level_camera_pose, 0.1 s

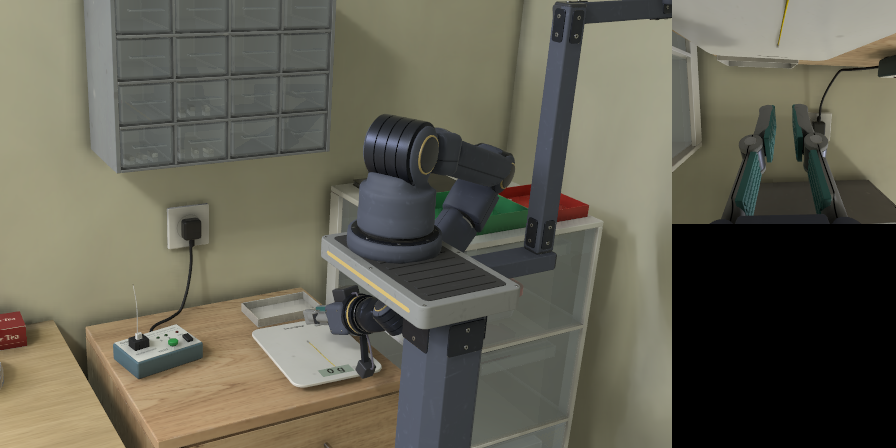R -1 688 1416, -52 39 76, -81 6 -58, 15. Camera 780, 2 34 94, 100 -5 0
R500672604448539576419506442015

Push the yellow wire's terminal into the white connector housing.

R501674604453533582414501450015
